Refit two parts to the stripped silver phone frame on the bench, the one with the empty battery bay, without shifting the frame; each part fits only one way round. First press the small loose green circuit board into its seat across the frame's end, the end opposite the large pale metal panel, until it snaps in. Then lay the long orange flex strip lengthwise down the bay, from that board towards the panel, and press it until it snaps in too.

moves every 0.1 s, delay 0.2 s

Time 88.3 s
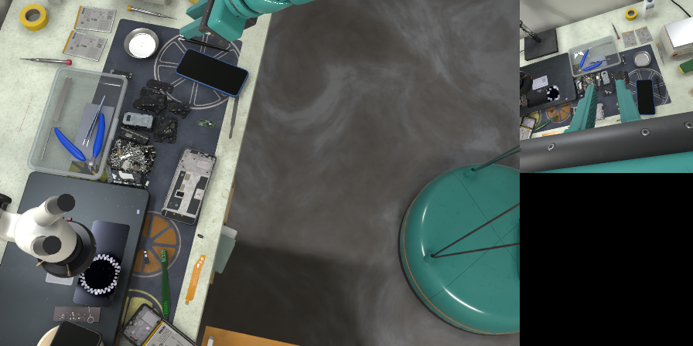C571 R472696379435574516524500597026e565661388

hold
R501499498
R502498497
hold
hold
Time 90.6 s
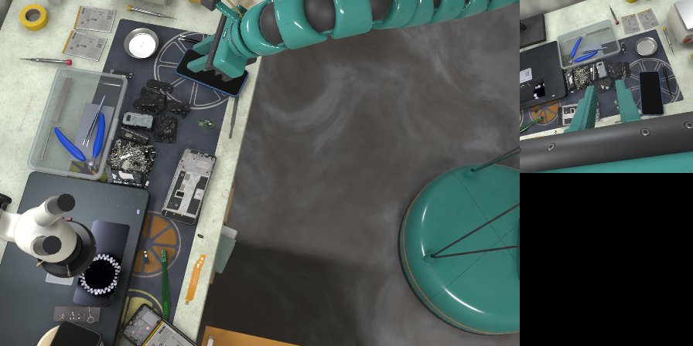C571 R473725379435574516524500597026e565691388

R501523499e499523499
R501523499e499523499
R501521499e499522499
R501521499e499523499
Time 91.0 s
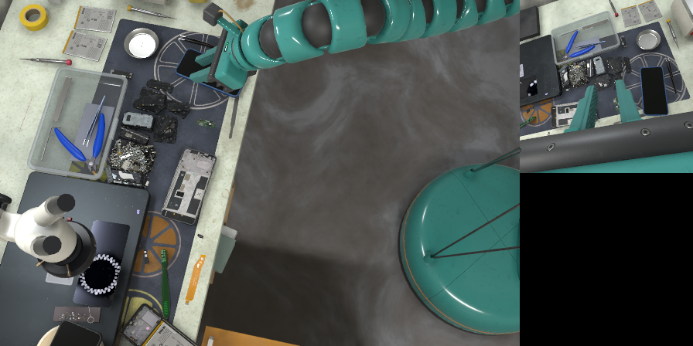C571 R473735379435574516524500597026e565701388

R501522499e499523499
R501523499e499524499
R501523499e499524499
R501523499e499523499
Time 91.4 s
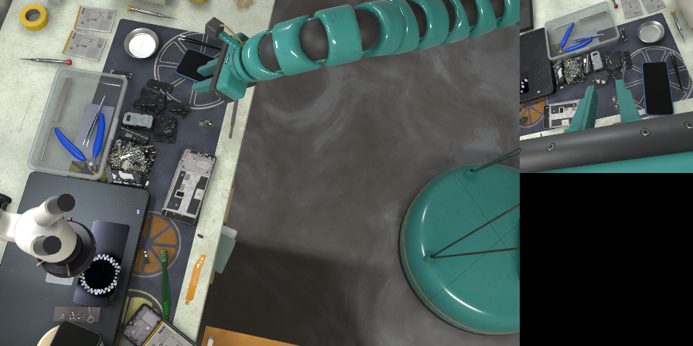C571 R473744379435574516524500597026e565711388

R501521499
hold
Re499504499
R501510500e498513499
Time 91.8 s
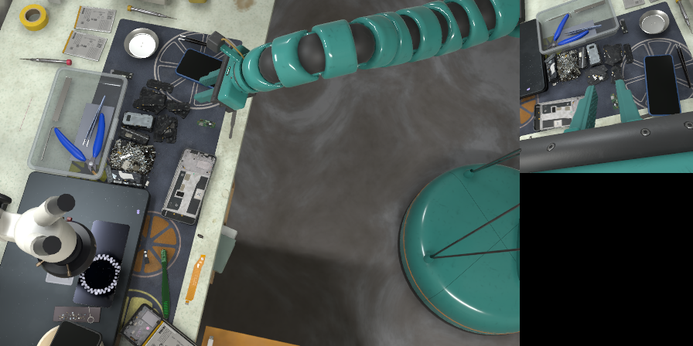C571 R473753379435574516524500597026e565718388

R500518499e498521499
R500522499e499522498
R501522499e499522499
R501521499e500521499
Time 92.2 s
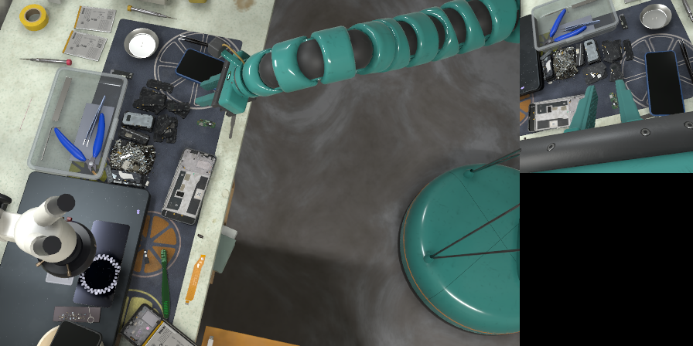C571 R473759379435574516524500597026e565725388

R501521499e499522499
R501521499e499523499
R501522499e499523498
R501522499e499523499
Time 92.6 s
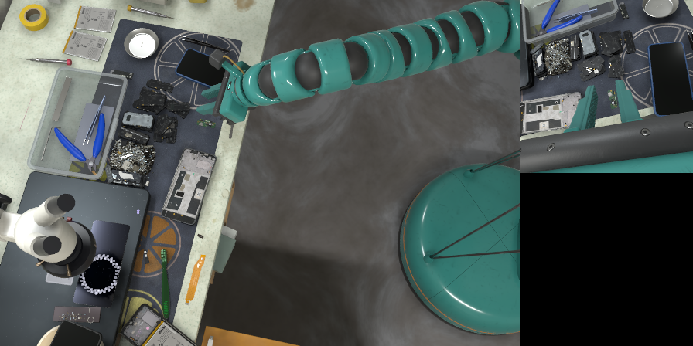C571 R473768379435574516524500597026e565735388

R501520499e499522499
R501517499
R501510499
hold
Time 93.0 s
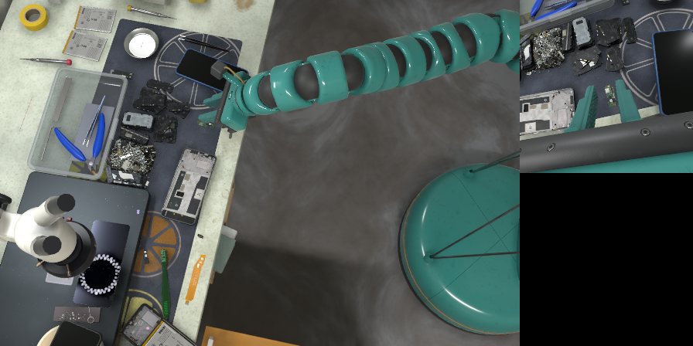C571 R473777379435574516524500597026e565743388

R500500500
Re498502499
R501504499
R501506499
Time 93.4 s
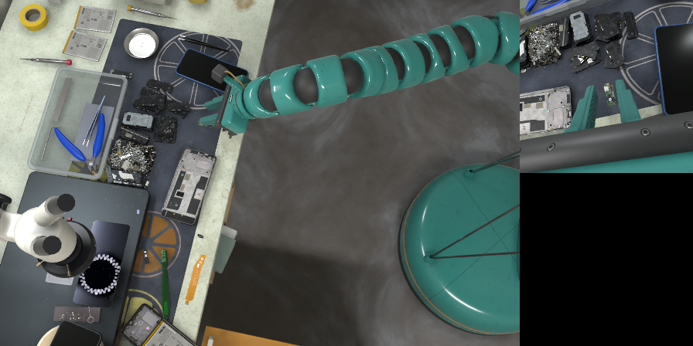C571 R473779379435574516524500597026e565744388

hold
Re499502499
R501501499e498505498
R501502499
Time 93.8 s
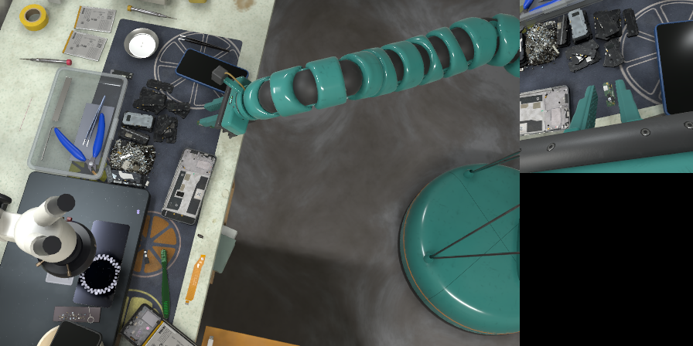C571 R473781379435574516524500597026e565746388

hold
R501499499
hold
hold
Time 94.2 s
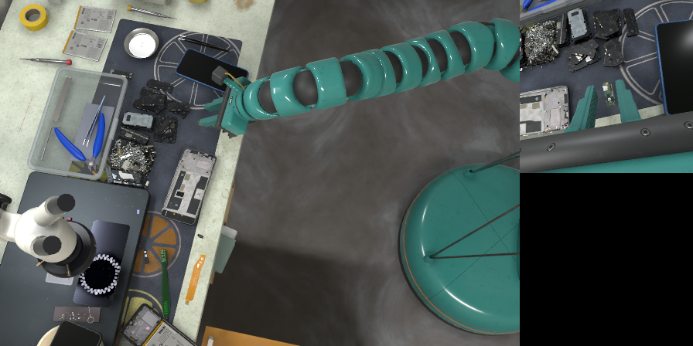C571 R473781379435574516524500597026e565747388

hold
R500503499502499506500
R499506499504498513500
R499505499504498516500
R500503499503498515500
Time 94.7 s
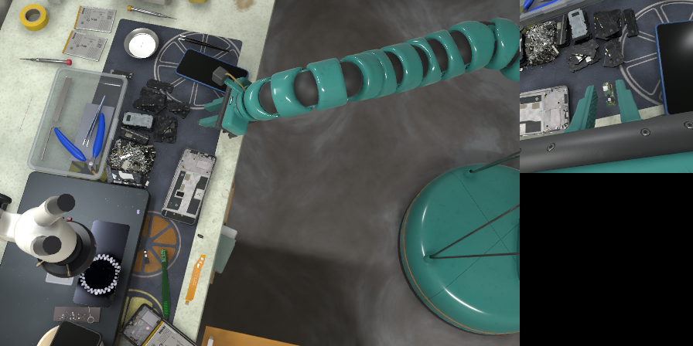C571 R473782379431570517523499597026e568752389

R499501498502498514500e515564473
R500503500502499513500e514565464
R501508503503500513500e516560464
R502513507503501512500e517553469
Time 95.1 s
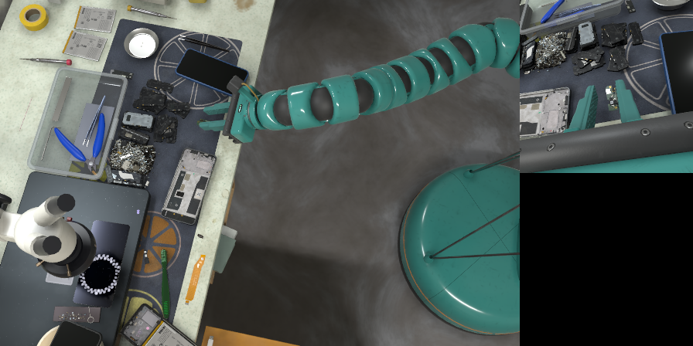C571 R472782377418555516519501598026e574767384

R502514506503501510500e515541476
R501512502503500507500e509528483
R500509499e505518489
R501509499e501512493
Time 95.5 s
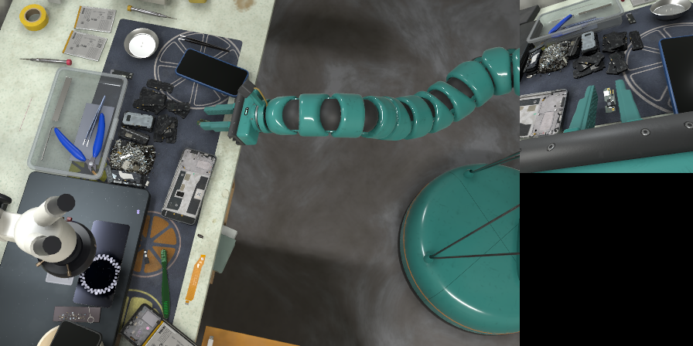C571 R472786379411543517519501598026e579784375

Re498507495
hold
hold
R501502499500501500486
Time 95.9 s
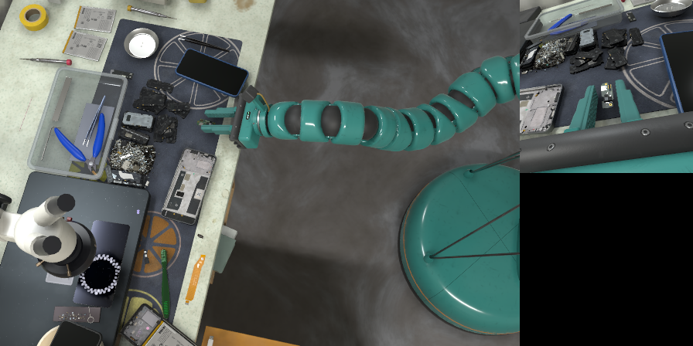C571 R472788379410540517519500598027e580787372

R500502500
R499502500500500499500
hold
hold
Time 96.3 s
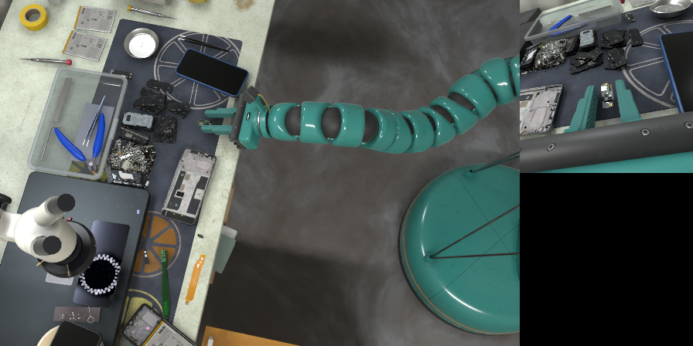C571 R472788379410540518519500598019e579787372

hold
R499501500500500499496
hold
hold
hold
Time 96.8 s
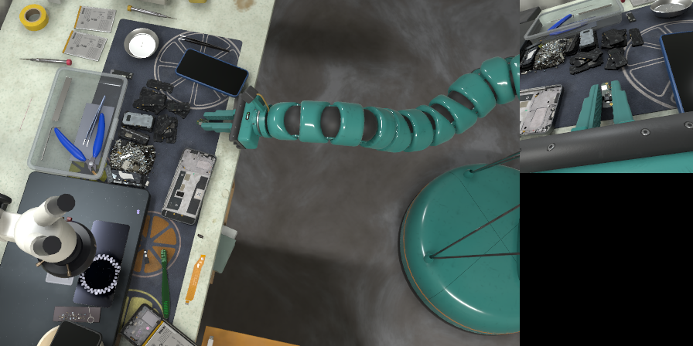C571 R472788379410541517519500598015e579786373

R498489487500501500500e494497489
R496478472500502500500e486488480
R494478456e486481478
R493489448500503500500e488479477
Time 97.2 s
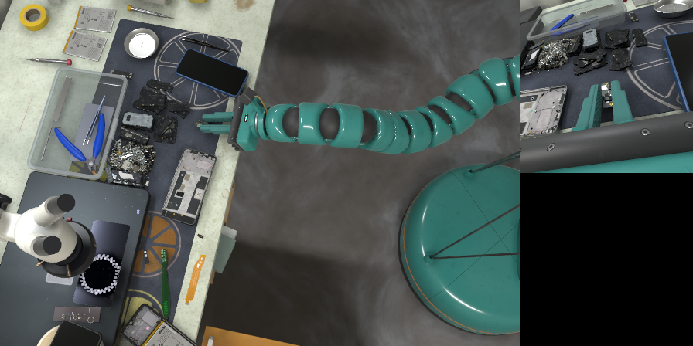C571 R470785374411541518520500598015e576785369

R492497443500503500500e488480473
R492498443500503500500e488478469
R492500443500502500500e488477466
R493501445500502500500
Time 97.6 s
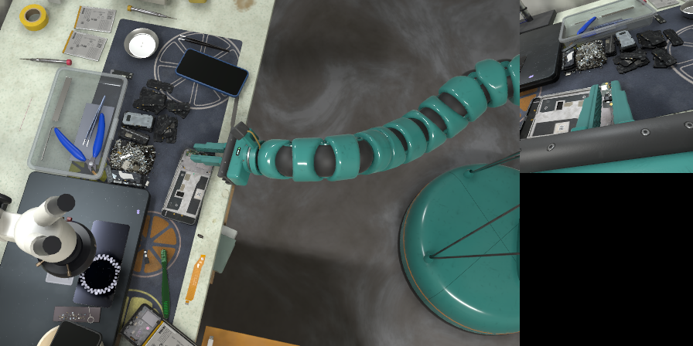C571 R467782352412541523525499597015e571776357

R493503451
R495506458499501500500
R496507467e498478468
R497503474500500500500e500481470
